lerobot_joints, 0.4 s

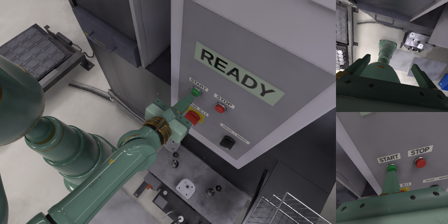R joints 99 122 -117 119 -128 0 -156, 360 -549 1401, 97 0 -26, 0 -100 0, 0. L joints 124 4 -90 85 -96 117 -137, 346 -43 1579, 0 0 -100, 0 -100 0, 110. Torso joints 690. Camera 109 -685 1929, 32 27 -91, 63 -78 -1
{"right_j1.pos": 98.8, "right_j2.pos": 121.6, "right_j3.pos": -117.3, "right_j4.pos": 118.8, "right_j5.pos": -128.0, "right_j6.pos": 0.0, "right_j7.pos": -155.8, "right_grip.pos": 0, "left_j1.pos": 123.7, "left_j2.pos": 4.5, "left_j3.pos": -90.2, "left_j4.pos": 84.9, "left_j5.pos": -95.8, "left_j6.pos": 116.8, "left_j7.pos": -137.1, "left_grip.pos": 100, "t1.pos": 690.1}

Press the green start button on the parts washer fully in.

{"right_j1.pos": 101.1, "right_j2.pos": 120.6, "right_j3.pos": -119.1, "right_j4.pos": 117.6, "right_j5.pos": -128.4, "right_j6.pos": 0.7, "right_j7.pos": -156.1, "right_grip.pos": 0, "left_j1.pos": 123.7, "left_j2.pos": 4.5, "left_j3.pos": -90.2, "left_j4.pos": 84.9, "left_j5.pos": -95.8, "left_j6.pos": 116.8, "left_j7.pos": -137.1, "left_grip.pos": 100, "t1.pos": 690.1}
